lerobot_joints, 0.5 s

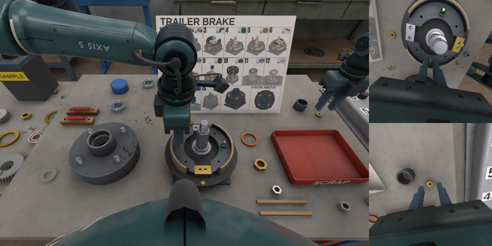R joints 98 52 -117 57 106 -76 2, 546 -470 44, -1 1 -100, 0 -100 -1, 33. L joints 104 19 -100 109 -79 80 -2, 370 13 114, 0 0 -100, -100 0 0, 15. Torso joints 366. Base. Camera 108 0 452, 66 0 -75, 0 -100 0
{"right_j1.pos": 97.9, "right_j2.pos": 51.8, "right_j3.pos": -116.7, "right_j4.pos": 56.9, "right_j5.pos": 106.0, "right_j6.pos": -76.1, "right_j7.pos": 2.0, "right_grip.pos": 30, "left_j1.pos": 103.7, "left_j2.pos": 18.6, "left_j3.pos": -100.5, "left_j4.pos": 109.0, "left_j5.pos": -79.2, "left_j6.pos": 80.2, "left_j7.pos": -1.9, "left_grip.pos": 13, "t1.pos": 366.3, "forward.pos": 0.0, "left.pos": 0.0, "turn_left.pos": 0.0}

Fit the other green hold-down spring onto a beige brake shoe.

{"right_j1.pos": 97.8, "right_j2.pos": 51.8, "right_j3.pos": -116.7, "right_j4.pos": 56.9, "right_j5.pos": 106.0, "right_j6.pos": -76.0, "right_j7.pos": 2.0, "right_grip.pos": 30, "left_j1.pos": 103.8, "left_j2.pos": 18.4, "left_j3.pos": -102.0, "left_j4.pos": 109.1, "left_j5.pos": -79.6, "left_j6.pos": 78.7, "left_j7.pos": -1.8, "left_grip.pos": 10, "t1.pos": 366.6, "forward.pos": 0.0, "left.pos": 0.0, "turn_left.pos": 0.0}
